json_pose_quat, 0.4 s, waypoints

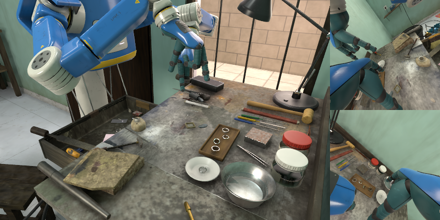R 598 -125 994, 0 0 -100, 100 0 0, 72, tips 15 -12 123, 16 105 124, 6 43 74. L 522 -39 922, 0 0 -100, -57 82 0, 72, tips 15 12 123, 16 -105 124, 6 -44 74. Base. Camera 924 -627 1208, -55 68 -49, 78 63 -1
{"right": {"position": [0.598, -0.125, 0.994], "rotation": [0.001, -0.707, -0.707, 0.001], "gripper": 0.072, "thumb": [0.015, -0.012, 0.123], "index": [0.016, 0.105, 0.124], "middle": [0.006, 0.043, 0.074]}, "left": {"position": [0.522, -0.039, 0.922], "rotation": [0.001, 0.300, -0.954, 0.000], "gripper": 0.072, "thumb": [0.015, 0.012, 0.123], "index": [0.016, -0.105, 0.124], "middle": [0.006, -0.044, 0.074]}, "base": [0.000, 0.000, 0.000]}

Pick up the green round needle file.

{"right": {"position": [0.554, -0.150, 0.950], "rotation": [0.000, -0.636, -0.772, 0.002], "gripper": 0.046, "thumb": [0.015, 0.005, 0.121], "index": [0.015, 0.084, 0.116]}, "left": {"position": [0.545, -0.047, 0.873], "rotation": [0.002, 0.205, -0.979, -0.001], "gripper": 0.046, "thumb": [0.015, -0.006, 0.121], "index": [0.015, -0.084, 0.116]}}
